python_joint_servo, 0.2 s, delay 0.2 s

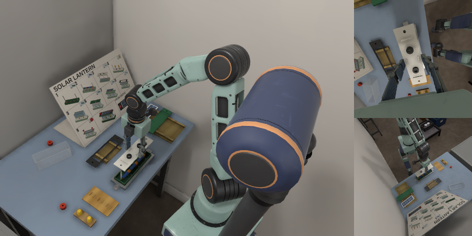R joints 30 20 36 124 -18 41 -84, 412 15 141, 0 0 -100, -98 -21 0, 54. Torso joints 360. Base. Camera -91 490 1025, 41 -59 -70, -72 -68 15
arm.servo_j([0.516, 0.346, 0.629, 2.167, -0.306, 0.718, -1.468])
arm.gripper.move(0.054)
torso.move(0.360)
base.move(0.000, 0.000, 0.000)

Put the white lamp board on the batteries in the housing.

arm.servo_j([0.517, 0.369, 0.630, 2.177, -0.338, 0.692, -1.443])
arm.gripper.move(0.047)
